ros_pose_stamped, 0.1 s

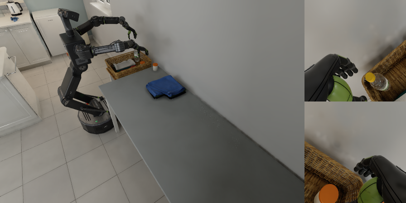R 672 -167 922, 14 -1 -99, 99 -6 14, 76, tips 15 1 125, 21 92 125, 4 92 125, -12 93 122, -28 94 107. L 668 53 1049, -7 0 -100, -99 15 7, 55, tips 15 -12 124, 21 -82 126, 4 -82 125, -13 -83 122, -28 -85 109. Base. Camera -156 -1628 1811, 39 60 -70, 83 -56 -2
right_pose: {position: {x: 0.6724, y: -0.1667, z: 0.9216}, orientation: {x: 0.728, y: 0.682, z: 0.050, w: 0.052}}
right_gripper: {position: 0.0763}
right_thumb: {thumb_x: 0.0154, thumb_y: 0.0008, thumb_z: 0.1246}
right_index: {index_x: 0.0206, index_y: 0.0919, index_z: 0.1254}
right_middle: {middle_x: 0.0038, middle_y: 0.0923, middle_z: 0.1253}
right_ring: {ring_x: -0.0121, ring_y: 0.0932, ring_z: 0.1219}
right_little: {little_x: -0.0279, little_y: 0.0942, little_z: 0.1074}
left_pose: {position: {x: 0.6683, y: 0.0529, z: 1.0493}, orientation: {x: 0.652, y: -0.758, z: -0.024, w: 0.025}}
left_gripper: {position: 0.0552}
left_thumb: {thumb_x: 0.0152, thumb_y: -0.0116, thumb_z: 0.1244}
left_index: {index_x: 0.0209, index_y: -0.0817, index_z: 0.1257}
left_middle: {middle_x: 0.0041, middle_y: -0.0819, middle_z: 0.1253}
left_ring: {ring_x: -0.0129, ring_y: -0.0827, ring_z: 0.1220}
left_little: {little_x: -0.0278, little_y: -0.0848, little_z: 0.1095}
base: {forward: 0.0000, left: 0.0000, turn_left: 0.000}

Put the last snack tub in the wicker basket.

right_pose: {position: {x: 0.6723, y: -0.1810, z: 0.9404}, orientation: {x: 0.742, y: 0.666, z: 0.055, w: 0.052}}
right_gripper: {position: 0.0764}
right_thumb: {thumb_x: 0.0155, thumb_y: 0.0009, thumb_z: 0.1246}
right_index: {index_x: 0.0206, index_y: 0.0920, index_z: 0.1253}
right_middle: {middle_x: 0.0039, middle_y: 0.0924, middle_z: 0.1253}
right_ring: {ring_x: -0.0121, ring_y: 0.0934, ring_z: 0.1219}
right_little: {little_x: -0.0281, little_y: 0.0941, little_z: 0.1069}
left_pose: {position: {x: 0.6500, y: 0.0628, z: 1.0643}, orientation: {x: 0.658, y: -0.752, z: -0.018, w: 0.019}}
left_gripper: {position: 0.0551}
left_thumb: {thumb_x: 0.0152, thumb_y: -0.0109, thumb_z: 0.1242}
left_index: {index_x: 0.0210, index_y: -0.0817, index_z: 0.1257}
left_middle: {middle_x: 0.0041, middle_y: -0.0817, middle_z: 0.1252}
left_ring: {ring_x: -0.0129, ring_y: -0.0829, ring_z: 0.1220}
left_little: {little_x: -0.0278, little_y: -0.0847, little_z: 0.1095}
base: {forward: 0.0001, left: 0.0000, turn_left: 0.000}
